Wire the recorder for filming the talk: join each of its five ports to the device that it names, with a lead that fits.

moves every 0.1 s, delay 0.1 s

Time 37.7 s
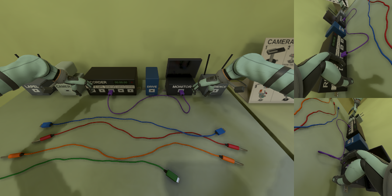C544 R572587347508599511408503539040t513513605i518566605m503565605e621543270 L417588349493599510418500443040t513487605i518435605m504435605e378543265 E500532

R514501495501514500500 L481501500500482501500
R514501495501514500500 L482501500501482501500
R513501495500514501500 L481501500501483500500
R513501495500514501500 L482501500500483500500
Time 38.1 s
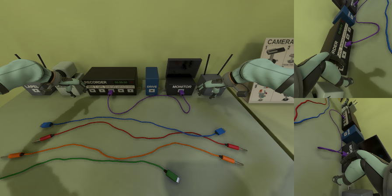C544 R578588345509599510418502558040t513513605i518566605m503565605e625541263 L408589350490599508437500423040t513487605i518435605m504435605e375541260 E500532

R513502495501514500500 L482501500500482501500
R513502496501514500500 L482501500501482501500
R512501496500514500500 L482501500501483501500
R512501496500514500500 L483501500500483501500
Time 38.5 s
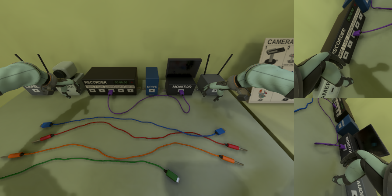C544 R584590344511599509433501574040t513513605i518566605m503565605e627539258 L399590350487599505460500408040t513487605i518435605m504435605e374539257 E500532

R512502496501514500500 L483501501500482500500
R513502496500514500500 L482502501500482500500
R512502496500513500500 L483502501500483500500
R512501496500512499500 L483501501500483501500
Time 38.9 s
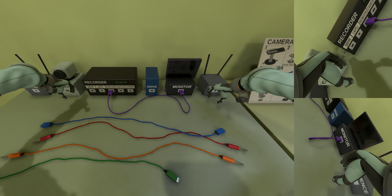C544 R591591342512599506453500588040t513513605i518566605m503565605e629537254 L391592351486599501490499401040t513487605i518435605m504435605e374539256 E500532

R509501496500511500500 L486500501500485501500
R507500497500509500500 L489500500501489500500
R504499498 L494500499501494500500
hold
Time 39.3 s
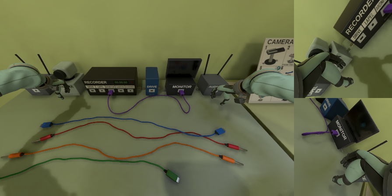C544 R594592341513599504464501593040t513513605i518566605m503565605e629537252 L386592351486599499506500400040t513487605i518435605m504435605e374539257 E500532

hold
hold
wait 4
B496501500
B485503500
